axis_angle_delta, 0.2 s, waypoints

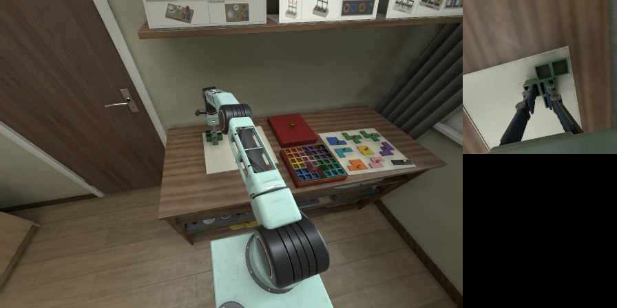R 721 99 59, 1 1 -100, 100 1 1, 22. Base. Camera -4 121 733, 63 -12 -77, -18 -98 0

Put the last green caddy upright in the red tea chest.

position: 0.1 0.0 -0.1; rotation: 0.08 -0.98 0.16 0.1
base: 0.0 0.0 0.0
